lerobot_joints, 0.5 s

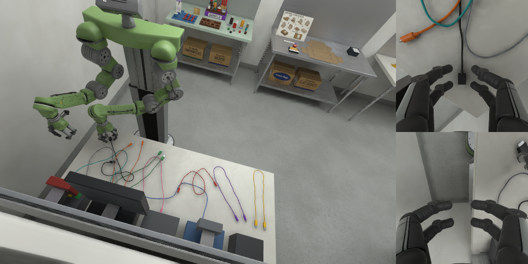R joints 14 -27 84 61 114 156 10, 453 -290 129, 5 0 -100, 1 100 0, 30, tips 18 -23 131, 18 23 130, -18 23 130, -18 -23 130. L joints -50 -22 74 53 127 132 -51, 349 -98 41, 5 4 -100, 62 -78 0, 34, tips 19 25 147, 18 -26 147, -18 -26 146, -18 26 147. Torso joints 742. Base. Camera 895 489 1124, -59 -2 -81, -22 96 14
{"right_j1.pos": 14.4, "right_j2.pos": -26.8, "right_j3.pos": 84.0, "right_j4.pos": 61.4, "right_j5.pos": 113.9, "right_j6.pos": 156.0, "right_j7.pos": 9.6, "right_grip.pos": 24, "right_thumb_x.pos": 18.4, "right_thumb_y.pos": -23.3, "right_thumb_z.pos": 130.7, "right_index_x.pos": 18.4, "right_index_y.pos": 23.1, "right_index_z.pos": 130.4, "right_middle_x.pos": -18.4, "right_middle_y.pos": 23.2, "right_middle_z.pos": 130.4, "right_ring_x.pos": -18.4, "right_ring_y.pos": -23.0, "right_ring_z.pos": 130.4, "left_j1.pos": -50.2, "left_j2.pos": -21.8, "left_j3.pos": 74.2, "left_j4.pos": 52.6, "left_j5.pos": 127.4, "left_j6.pos": 132.4, "left_j7.pos": -51.0, "left_grip.pos": 27, "left_thumb_x.pos": 18.6, "left_thumb_y.pos": 24.6, "left_thumb_z.pos": 146.8, "left_index_x.pos": 18.4, "left_index_y.pos": -25.5, "left_index_z.pos": 147.0, "left_middle_x.pos": -18.4, "left_middle_y.pos": -25.5, "left_middle_z.pos": 146.5, "left_ring_x.pos": -18.4, "left_ring_y.pos": 25.8, "left_ring_z.pos": 146.8, "t1.pos": 741.6, "forward.pos": 0.0, "left.pos": 0.0, "turn_left.pos": 0.0}

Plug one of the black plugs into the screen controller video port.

{"right_j1.pos": 14.3, "right_j2.pos": -26.8, "right_j3.pos": 84.1, "right_j4.pos": 61.4, "right_j5.pos": 113.8, "right_j6.pos": 156.0, "right_j7.pos": 9.6, "right_grip.pos": 24, "right_thumb_x.pos": 18.4, "right_thumb_y.pos": -23.2, "right_thumb_z.pos": 129.9, "right_index_x.pos": 18.4, "right_index_y.pos": 23.4, "right_index_z.pos": 130.3, "right_middle_x.pos": -18.4, "right_middle_y.pos": 23.3, "right_middle_z.pos": 130.3, "right_ring_x.pos": -18.4, "right_ring_y.pos": -23.1, "right_ring_z.pos": 130.3, "left_j1.pos": -47.1, "left_j2.pos": -21.3, "left_j3.pos": 74.3, "left_j4.pos": 52.5, "left_j5.pos": 131.2, "left_j6.pos": 133.2, "left_j7.pos": -53.5, "left_grip.pos": 27, "left_thumb_x.pos": 18.6, "left_thumb_y.pos": 25.4, "left_thumb_z.pos": 146.8, "left_index_x.pos": 18.4, "left_index_y.pos": -25.6, "left_index_z.pos": 147.0, "left_middle_x.pos": -18.4, "left_middle_y.pos": -25.9, "left_middle_z.pos": 146.5, "left_ring_x.pos": -18.4, "left_ring_y.pos": 25.8, "left_ring_z.pos": 146.6, "t1.pos": 741.6, "forward.pos": 0.1, "left.pos": 0.0, "turn_left.pos": 0.0}
